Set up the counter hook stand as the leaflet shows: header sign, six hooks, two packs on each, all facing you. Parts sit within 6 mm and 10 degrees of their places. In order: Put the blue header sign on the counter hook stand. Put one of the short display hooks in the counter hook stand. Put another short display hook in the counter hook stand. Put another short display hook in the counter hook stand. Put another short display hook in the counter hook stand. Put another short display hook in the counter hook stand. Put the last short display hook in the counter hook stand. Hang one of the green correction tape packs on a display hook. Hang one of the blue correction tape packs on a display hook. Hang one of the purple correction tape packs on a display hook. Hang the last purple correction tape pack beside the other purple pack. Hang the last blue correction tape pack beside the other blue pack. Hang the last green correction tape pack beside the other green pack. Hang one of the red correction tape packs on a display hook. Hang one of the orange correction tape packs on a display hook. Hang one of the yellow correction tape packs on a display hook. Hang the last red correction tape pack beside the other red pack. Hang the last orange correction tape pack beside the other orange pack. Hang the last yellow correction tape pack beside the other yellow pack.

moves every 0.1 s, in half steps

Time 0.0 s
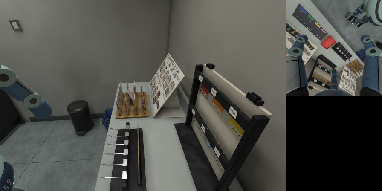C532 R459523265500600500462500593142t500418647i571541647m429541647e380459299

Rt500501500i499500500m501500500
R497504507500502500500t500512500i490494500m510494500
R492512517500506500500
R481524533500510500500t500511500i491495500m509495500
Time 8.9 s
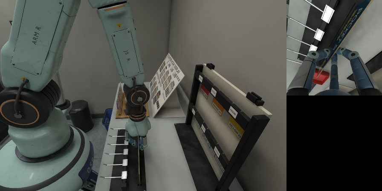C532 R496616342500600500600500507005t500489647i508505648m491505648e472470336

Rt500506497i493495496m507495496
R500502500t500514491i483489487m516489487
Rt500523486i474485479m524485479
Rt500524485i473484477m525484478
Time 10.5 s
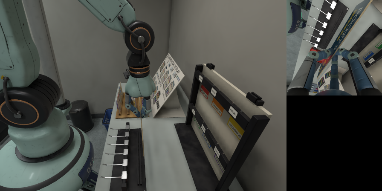C532 R499575342501600500600499507000t500491646i506504645m495504646e434457329

R561408504498504501500
R569410504
R571414505500502500500
R571416505500504500500
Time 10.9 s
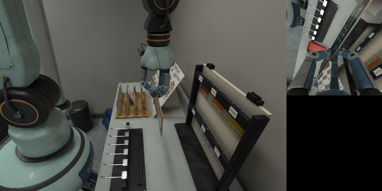C532 R514553343500600500600500504000t500491646i506504645m495504646e436457329

R573416504
R575416503500502500500
R575416503500504500500
R569422504
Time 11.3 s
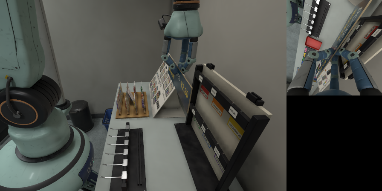C532 R530534343500600500600500502000t500491646i506504645m495504646e445459330

R564428504
R549446502500502500500
R532468501
R517484501
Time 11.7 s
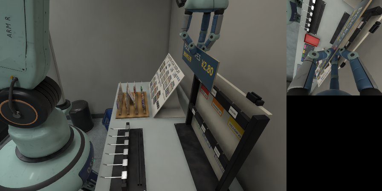C532 R540522344500600500600500501000t500491646i506504645m495504646e455461332

hold
hold
hold
R514500500
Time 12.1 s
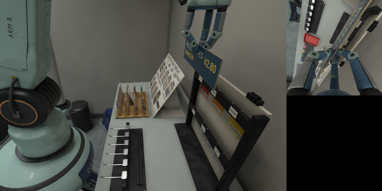C532 R541521344500600500600500501000t500491646i506504645m495504646e456462332

R533500503
R555502505
R575502507500502500500
R584502506
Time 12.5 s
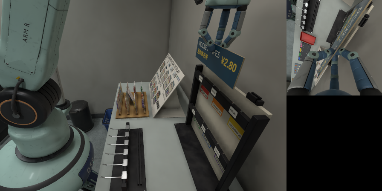C532 R554521345499600500600501500000t500491646i506504645m495504646e467467333

R584504506
R568508507
R548514505499498498500
R525518503499496498500
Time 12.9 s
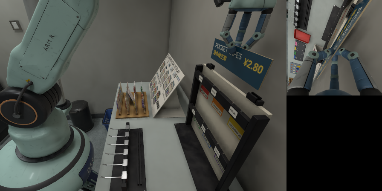C532 R567522346499600500600501500000t500491646i506504645m495504646e483478335

R510518501500496500500
R500512500500496500500
hold
hold
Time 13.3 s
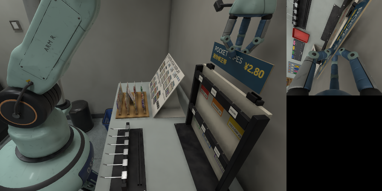C532 R568525346499600500600501503000t500491646i506504645m495504646e484478336

hold
R502502499
R502506499500498500500
R502512499
R500514500499498503500
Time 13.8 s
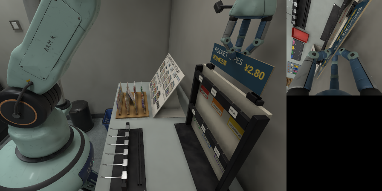C532 R568526346499600500600501504000t500491646i506504645m495504646e484478336

R500514500
R501516502500498500500
R500518500
R500514500
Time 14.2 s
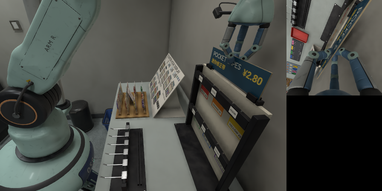C532 R568530346499600500600501505000t500491646i506504645m495504646e484478336

R500508500
hold
hold
Rt500516491i480488485m519488485
Rt500506498i493496496m507496496
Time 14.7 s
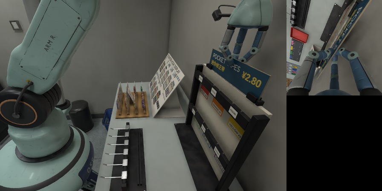C532 R568531346499600500600501505000t500491646i506504646m495504646e484478336

Rt500499500i501500500m499500500
Rt500497500i503502500m497502500
Rt500495499i504502499m496502499
Rt500490499i509505500m490505500
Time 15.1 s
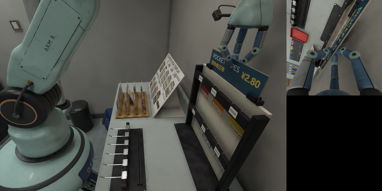C532 R568531346499600500600501505007t500486646i509506645m492506646e484478336

Rt500490500
Rt500495501m492503501
R500498500t500500501
R500484500
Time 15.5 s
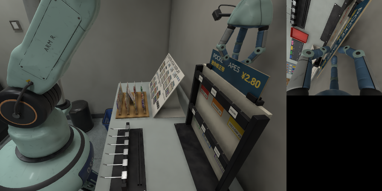C532 R568530346499600500600501505023t500479647i516510646m483510646e484478336

R500468500i501500500
R500452500
R497446499
R480462498500492500500
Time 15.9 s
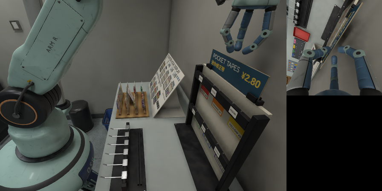C532 R568521346499600500600501505023t500480647i517510646m483510647e486480336

R460484497500482500500
R436498496500474500500
R419504495500466500500
R410506493500462500500
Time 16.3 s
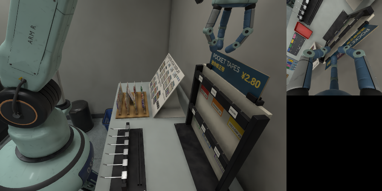C532 R555520345499600500597501524023t500480647i517510646m483510647e471469334

R408506492500462500500
R411506494500464500500
R420506493500468500500
R440506495498476501500
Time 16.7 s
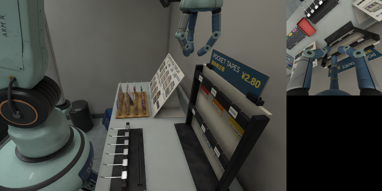C532 R536522344501600500587500549023t500480647i517510646m483510647e451460331

R462504496498484501500
R483502499500492500500
hold
hold
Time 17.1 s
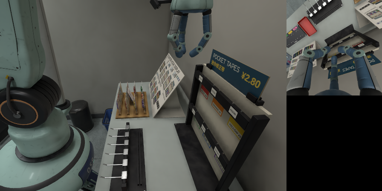C532 R531523343501600499583500556023t500480647i517510646m483510647e445459331

hold
Rt500497501i503502501m497502501
Rt500482505i516509505m484509505
Rt500464505i535520505m465520505
Rt500447500i546526501m454526500
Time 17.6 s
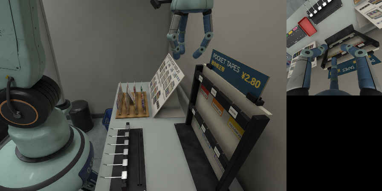C532 R531523343501600499583500555055t500464651i530518651m470517651e445459331

Rt500455496i541523496m459524496
Rm475515494
Rt500488496
hold
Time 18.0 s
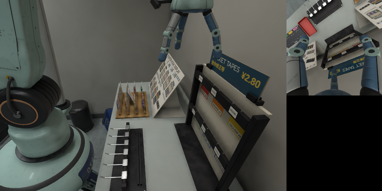C532 R531523343501600499583500555142t500420648i570540647m430540647e445459331

Ri501501499
Rt500504500i496498500m504498500
R500504500500494500500t500515500i490495500m510494500
R500508500500488500500t500513500i490495500m510494500
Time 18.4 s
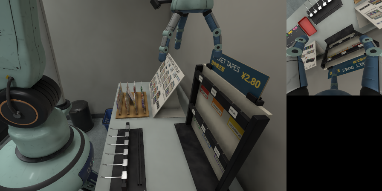C532 R531523343501600499582500557137t500423647i567538647m434538647e445459331

R500516500500480500500t500510499i491495499m509494499
R500524500500474500500t500505499i492495499m509495499
R500528500499468503500t500504500i491495500m510494500
R500530500499464503500t500505500i490494500m511494500
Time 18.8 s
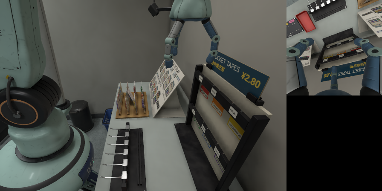C532 R531527343500600499570501571111t500435646i555532647m446531646e446459331

R500530500500462500500t500506500i490494500m511494500
R500530500500462500500t500508500i490494500m511494500
R500530500500462500500t500508500i490494500m511494499
R500532500500464500500t500508500i490494497m511494495
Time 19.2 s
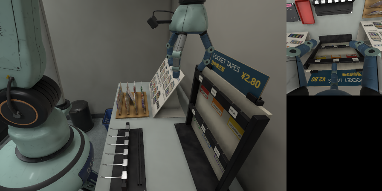C532 R531534343500600499547501588087t500443646i544525647m459524646e447459331

R500532500500464500500t500508500i490494493m510494491
R500530500500462500500t500509500i490494489m511493487
R500530500500462500500t500510498i489494489m510494491
R500530500500464500500t500512493i490494492m509494494
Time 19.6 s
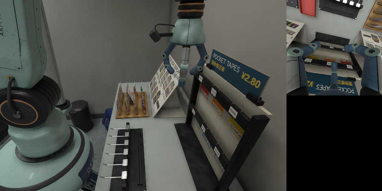C532 R531540343500600499524501597063t500452646i532518638m471517636e448459331

R500528500501466502500t500512490i490495496m509495498
R500526500501468502500t500513488i492495498m510495499
R500520500500476500500t500511492i495497499m505498500
R500512500500486500500t500508496i496497500m504498500
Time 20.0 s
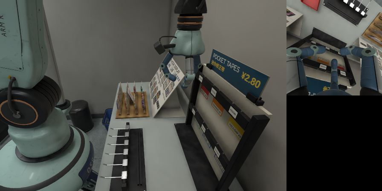C532 R531547343499600500497500600034t500469634i520512632m482511633e450460331

R498506501500492500500t500506499i496498500
Rt500505500i496498500
R500500500t500505500m501499500
Rt500502500i499500500
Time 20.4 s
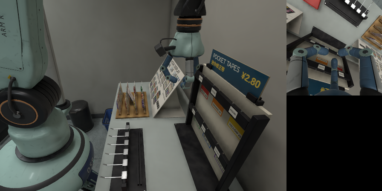C532 R531547344499600500493500600025t500476633i516509632m484510632e450460331

Rt500505498i496497497m505497497
Rt500505500i499500500m501500500
Rt500505498i494497497m506497497 B495501500
Rt500508495i489494493m510494493 B483504500
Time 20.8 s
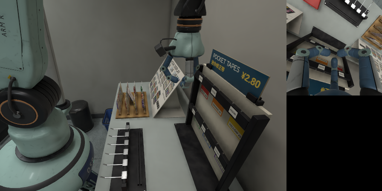C532 R531548344499600500493500600017t500482632i514508631m487508631e449460331

Rt500500501i502501501m498501501 B468507500
Rt500499502 B456510500
B448512500
B446513500
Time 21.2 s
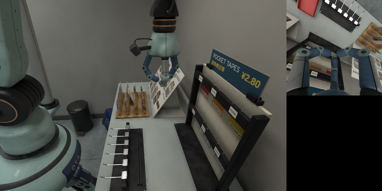C532 R512547346499600500493500600017t500483632i514508632m486508632e432460334

B451511500
B461509500
B476506500
B491502500
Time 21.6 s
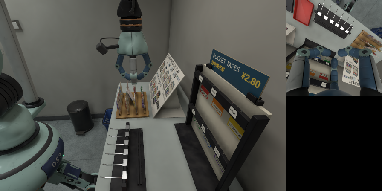C532 R493547349500600500493500600019t500482633i516509632m485509632e414460337

hold
hold
hold
hold
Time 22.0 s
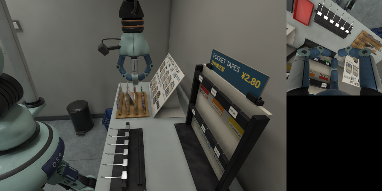C532 R495548349499600500493500600020t500482633i516509632m485509632e414460337

hold
hold
R500502500
R493512504
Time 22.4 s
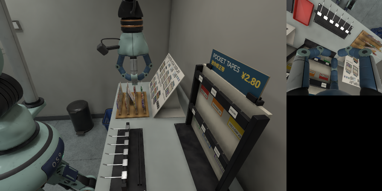C532 R495548349499600500493500600020t500482633i516509632m485509632e414460337

R488526510
R476550518
R467570526
R460582530
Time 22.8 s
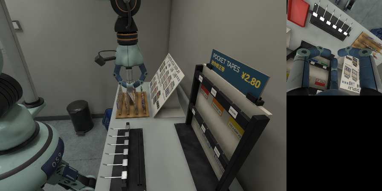C532 R490558353499600499493501600020t500482633i516509632m485509632e413460338

R456588532
R456590532
R456592532
R456590532
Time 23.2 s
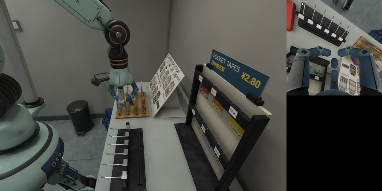C532 R480578360499600499494501600020t500482633i516509632m485509632e417461340

R456590532502500499500
R456590532
R458590531
R466588524
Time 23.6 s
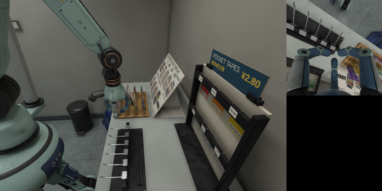C532 R471598367500600499494501600020t500482633i516509632m485509632e426465346

R477578517
R488560507
R497540502
R498518501
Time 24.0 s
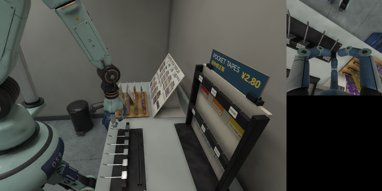C532 R468611369499600500494500600020t500482633i516509632m485509632e435471352

R500506500
hold
hold
R500512500
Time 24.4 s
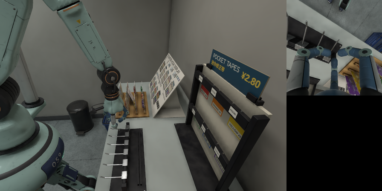C532 R468612369500600500494500600020t500482633i516509632m485509632e436472352

R503526501
R503534501
R503536501
R501534502
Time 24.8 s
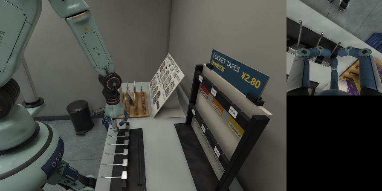C532 R469619369499600500494500600020t500482633i516509632m485509632e442476354

R500526500
R500514500
hold
hold
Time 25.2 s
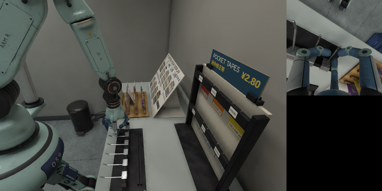C532 R468622369500600500494500600018t500482633i516509632m487509631e444478356

R501500502500500500500t500506500i496498500m502498501
hold
Ri496498500m503498501
Rt500504500i496497500m504498500
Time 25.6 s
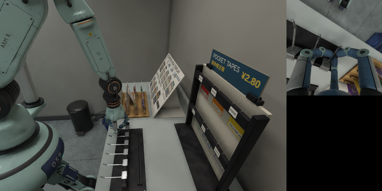C532 R469622370500600500493500600010t500488633i512507632m489507632e444478356

Rt500504500i496498500m504497500
Rt500502500i496497500m504497500
Rt500499500i496497500m504497500
R500502500i496497500m504497500
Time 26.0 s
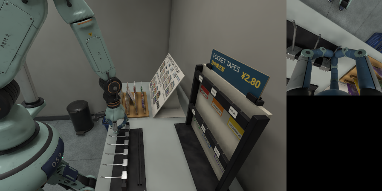C532 R469622370500600500494500600004t500489633i509505633m492505633e444478356

Ri496497500m504497500
Rt500502498i498499498m502499498
Rt500506497i495497495m505497495
Rt500509495i491495492m509495492
R502498499t500509494i490494491m511494491
R500490500t500506496i493496494m507495494
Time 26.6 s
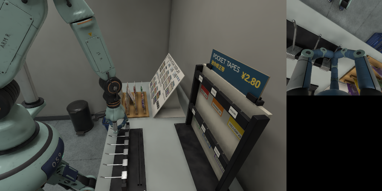C532 R469622369500600500494500600000t500490632i506504632m495504632e444478355

R500484500t500502499i497498498m503497498
R500478500
R500474500i497497497m504497497
R500466500t500503498i496497497m505497496
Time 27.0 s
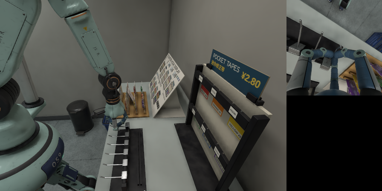C532 R469617370500600500494500600000t500490632i506504632m494504632e441475354

R502460499t500504497i495496496m505496495
R512446500t500505497i494496495m507495495
R529436501t500506497i493495495m507495494
R558446502t500506496i492495494m508495493
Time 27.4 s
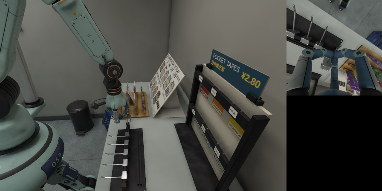C532 R473605370500600500493500600000t500490632i506504632m494504632e433469350

R584462502t500507496m509494493
R603468502t500507495i491494493m509494492
R607470501i490494492m510493491
R604472501499500498500
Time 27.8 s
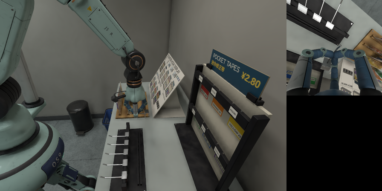C532 R495598370499600500493500600000t500490632i506504632m495504632e438472349

R604474503
R602478504
R602482504
R599488504
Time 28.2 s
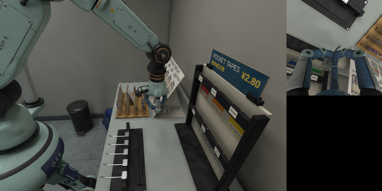C532 R515593370499600500493500600000t500490632i506504632m495504632e448480350

R596492506
R591496506
R586498505
R567500505
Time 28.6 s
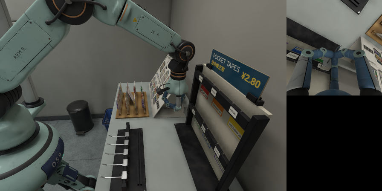C532 R537592371499600500493500600000t500490632i506504632m495504632e460492351

R543500504
R521500503
hold
R500500500
